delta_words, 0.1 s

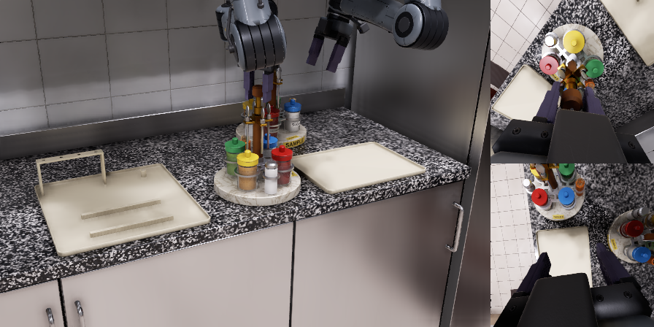R 214 375 1579, -32 93 -19, -52 0 86, 80. L 35 421 1425, 0 100 0, -86 0 51, 41. Base. Camera 1522, 0 39 92, 100 -1 0

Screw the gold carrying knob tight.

R right 0 L away 1 ccw 3 open 5
